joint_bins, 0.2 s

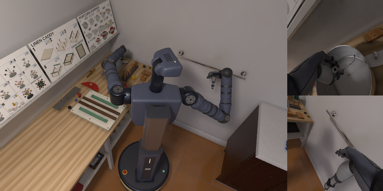R joints -21 56 65 124 77 -101 2, 331 -500 1119, 0 0 -100, 100 0 0, 96, tips 15 -12 123, 21 106 124, 4 106 125, -13 107 122, -28 104 102. L joints 87 17 -106 37 63 -86 101, 716 328 971, -3 4 -100, -23 -97 -3, 13, tips 15 -29 124, 24 -58 125, 6 -56 125, -10 -43 56, -22 -42 51. Torso joints 747. Base. Camera -671 157 2090, 66 -8 -75, -5 -100 7

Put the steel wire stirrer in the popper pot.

128 128 128 127 128 128 128 255 128 128 128 128 128 128 128 128 128 128 128 128 128 128 128 117 121 129 114 124 137 128 0 129 128 128 128 128 128 128 128 128 128 128 128 128 128 128 128 128 128 128
